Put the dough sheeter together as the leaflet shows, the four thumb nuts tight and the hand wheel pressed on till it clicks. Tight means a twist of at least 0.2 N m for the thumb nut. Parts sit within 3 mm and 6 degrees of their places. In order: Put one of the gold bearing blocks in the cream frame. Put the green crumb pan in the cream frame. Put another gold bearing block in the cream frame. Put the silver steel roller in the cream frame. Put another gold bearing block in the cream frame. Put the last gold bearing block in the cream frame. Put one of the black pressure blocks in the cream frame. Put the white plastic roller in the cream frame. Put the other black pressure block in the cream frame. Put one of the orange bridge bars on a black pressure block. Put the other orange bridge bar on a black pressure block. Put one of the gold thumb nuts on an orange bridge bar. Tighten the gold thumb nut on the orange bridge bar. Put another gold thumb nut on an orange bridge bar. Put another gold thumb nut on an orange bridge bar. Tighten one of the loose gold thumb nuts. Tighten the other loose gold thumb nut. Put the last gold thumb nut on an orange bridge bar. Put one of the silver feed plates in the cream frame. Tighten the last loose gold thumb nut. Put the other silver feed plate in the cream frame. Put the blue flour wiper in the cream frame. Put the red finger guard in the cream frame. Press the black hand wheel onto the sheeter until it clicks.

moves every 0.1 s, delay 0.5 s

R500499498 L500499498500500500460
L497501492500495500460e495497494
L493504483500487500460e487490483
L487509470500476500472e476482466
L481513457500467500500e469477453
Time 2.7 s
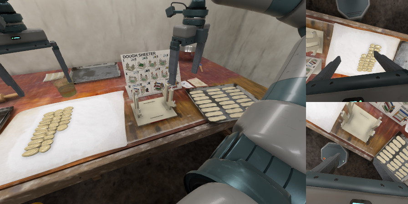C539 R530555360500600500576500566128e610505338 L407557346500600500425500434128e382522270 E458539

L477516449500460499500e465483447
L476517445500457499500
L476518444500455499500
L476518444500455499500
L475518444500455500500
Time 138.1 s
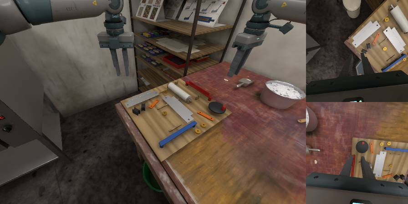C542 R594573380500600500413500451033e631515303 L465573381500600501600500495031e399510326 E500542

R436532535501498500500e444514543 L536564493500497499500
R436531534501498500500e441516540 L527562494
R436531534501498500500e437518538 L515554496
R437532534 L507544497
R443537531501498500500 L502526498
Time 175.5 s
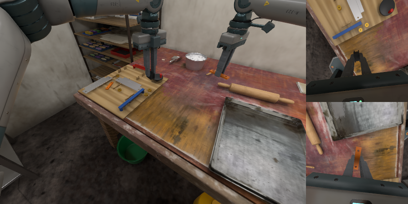C542 R577572379500600500420500440019e621515314 L497572379500600500580500559020e421506331 E500542

B461471444
B469476455
B478482467
B487489480
B495495491
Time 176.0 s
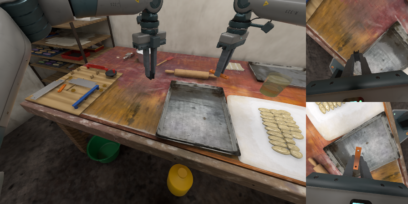C542 R577572379499600500420500440019e620515315 L497572380499600500580500559020e421506332 E500542

B501496495
B505491493
B508483488
B511476482
B513469477
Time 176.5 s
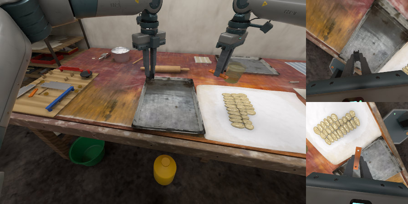C542 R576572380499600501420500440019e623515311 L496572381499600500580500559020e425507332 E500542

B516464472
B518458468
B520453464
B522448460
B523444456
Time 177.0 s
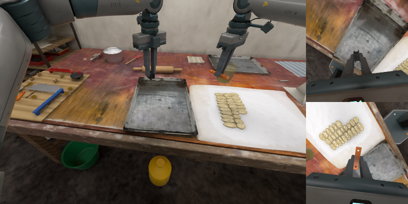C542 R578572379500600500420500440019e624515310 L497572380500600500580500559020e425506330 E500542

B525439453
B526436451
B527433449
B527431447
B528430446
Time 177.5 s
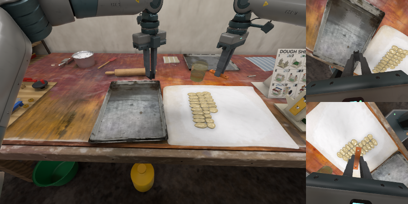C542 R577572379500600500420500440019e622515310 L497572380500600500580500559020e423506329 E500542

B529430445
B529429445
B528430446
B528431447
B527433448
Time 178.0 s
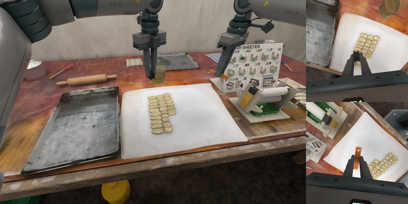C542 R577572379500600500420500440019e620515309 L497572380500600500580500559020e421506328 E500542

B526435451
B525439453
B524443456
B522448459
B520452463
